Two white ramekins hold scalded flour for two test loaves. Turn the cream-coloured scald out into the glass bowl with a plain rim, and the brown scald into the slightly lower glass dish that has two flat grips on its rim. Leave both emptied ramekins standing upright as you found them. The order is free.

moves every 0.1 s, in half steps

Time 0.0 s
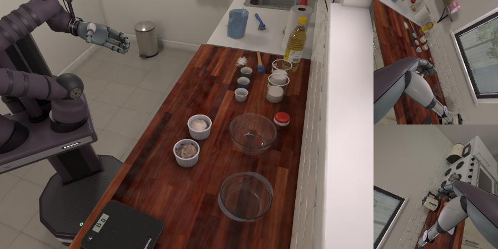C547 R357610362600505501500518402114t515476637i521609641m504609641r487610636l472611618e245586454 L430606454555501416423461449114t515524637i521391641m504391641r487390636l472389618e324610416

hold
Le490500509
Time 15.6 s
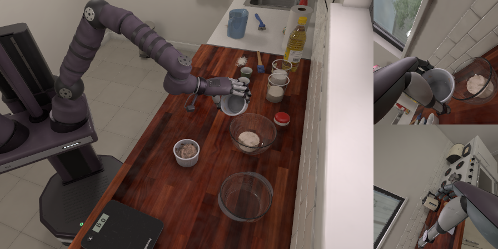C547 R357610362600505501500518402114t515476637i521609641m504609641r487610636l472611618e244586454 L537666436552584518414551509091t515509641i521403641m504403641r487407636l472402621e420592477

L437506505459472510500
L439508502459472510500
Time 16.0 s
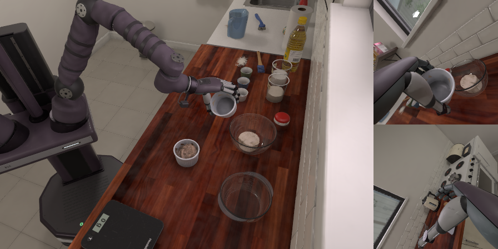C547 R357610362600505501500518402114t515476637i521609641m504609641r487610636l472611618e244586454 L527668436545589505412545484091t515509641i521403641m504402641r487407636l472402621e414588478

L442516506459468510500
L446520505461468509500
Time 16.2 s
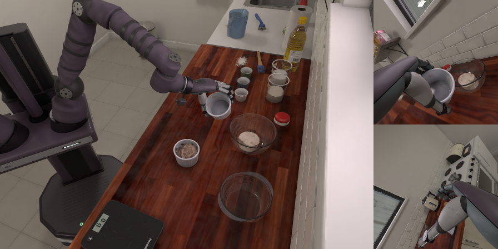C547 R357610362600505501500518402114t515476637i521609641m504609641r487610636l472611618e244586454 L522670436543590499413540471091t515509641i521403641m504402641r487407636l472402621e412587478

L448524506463466509500
L452528507463466509500
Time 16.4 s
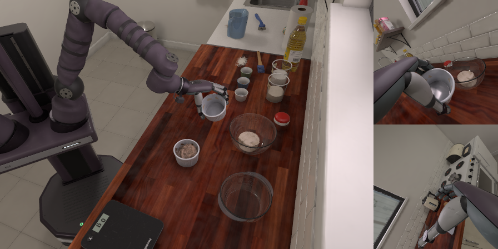C547 R357610362600505501500518402114t515476637i521609641m504609641r487610636l472611618e244586454 L518672436541591493415535459091t515509641i521403641m504402641r487407636l472402621e410586478

L454530507463466507500
L456532506463466507500
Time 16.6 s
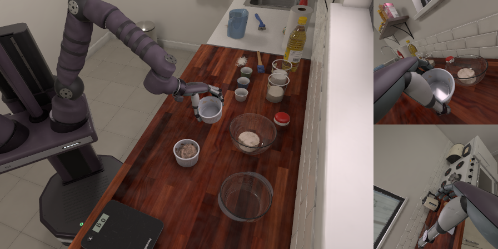C547 R357610362600505501500518402114t515476637i521609641m504609641r487610636l472611618e244586454 L514675437540591487419528448091t515509641i521403641m504402641r487407636l472402621e409585478

L460536505465464506500
L465542506465464508500
